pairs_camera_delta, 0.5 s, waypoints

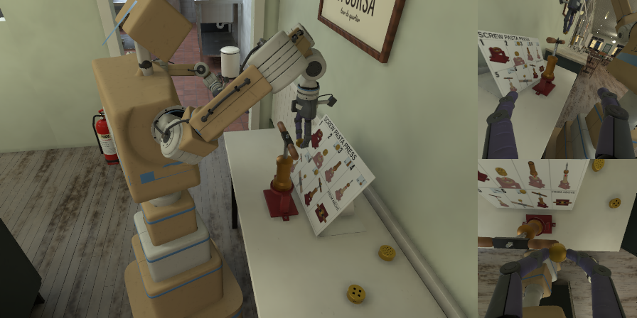R 189 -56 931, 1 80 60, 13 60 -79, 23, tips 0 -20 145, 0 20 146. L -26 -213 1330, 44 67 -60, -82 2 -58, 126, tips 0 75 146, 0 -74 147. Base. Camera 886, 0 -80 -60

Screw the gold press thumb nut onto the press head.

R: position x=-24 y=-56 z=+75 rotation rx=-0.2 ry=-44.3 rz=-32.7 grip=-15 thumb thumb_x=+0 thumb_y=+21 thumb_z=-10 index index_x=+0 index_y=-32 index_z=-16 | L: position x=+0 y=+0 z=+1 rotation rx=+0.0 ry=+0.0 rz=-0.1 | base forward=+0 left=+0 turn_left=+0.0
